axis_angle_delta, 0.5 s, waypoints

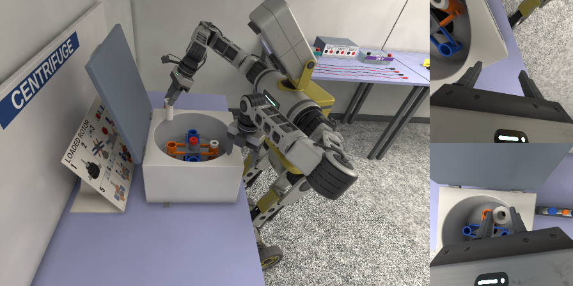R 462 -161 1057, 47 1 -88, 3 -100 0, 35. L 289 160 1003, 0 0 -100, -57 82 0, 80. Base. Camera 644 703 1585, -32 -70 -64, -94 34 10

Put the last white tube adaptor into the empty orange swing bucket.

right position: 1.0 7.8 -7.1; rotation: 0.15 0.02 0.99 4.7; gripper: 2.9
left position: 0.0 0.0 0.0
base: 0.0 0.0 0.0
